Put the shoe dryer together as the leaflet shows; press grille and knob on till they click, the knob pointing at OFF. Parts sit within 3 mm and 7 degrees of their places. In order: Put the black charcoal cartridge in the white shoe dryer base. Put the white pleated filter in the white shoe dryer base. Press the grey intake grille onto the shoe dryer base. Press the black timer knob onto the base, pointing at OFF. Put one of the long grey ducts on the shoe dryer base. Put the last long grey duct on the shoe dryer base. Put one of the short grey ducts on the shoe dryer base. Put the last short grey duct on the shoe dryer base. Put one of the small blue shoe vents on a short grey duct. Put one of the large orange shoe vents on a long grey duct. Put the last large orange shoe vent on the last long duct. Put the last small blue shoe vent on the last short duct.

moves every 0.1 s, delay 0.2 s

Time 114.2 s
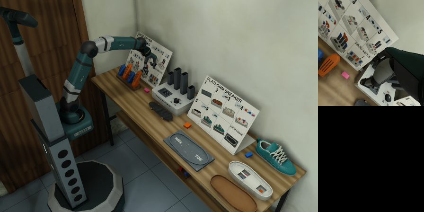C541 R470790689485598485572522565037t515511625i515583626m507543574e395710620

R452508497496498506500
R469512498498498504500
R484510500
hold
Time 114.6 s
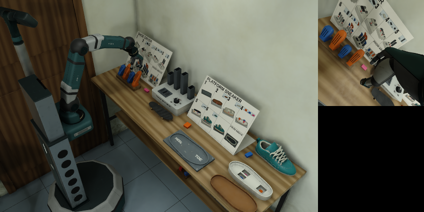C541 R451792687478595480568530567037t515511625i515583626m507543574e386705616

R498501501
hold
hold
hold
B504500500
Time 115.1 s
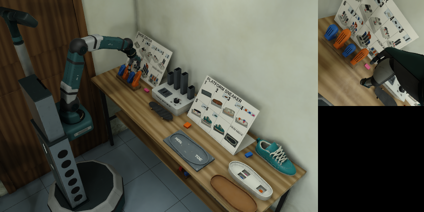C541 R449793687477595479568531567037t515511625i515583626m507543574e386705616

B516500500
B532500499
B547500499
B554500498
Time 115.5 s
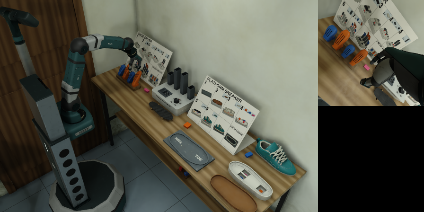C541 R453793691478595479568530567037t515511625i515583626m507543574e391705620

B554500498
B546500498
B533500499
R499499499500500500500 B516500500
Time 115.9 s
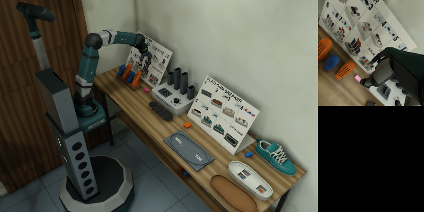C541 R471794704477595479568531567037t515511625i515583626m507543574e408705633

hold
hold
hold
hold
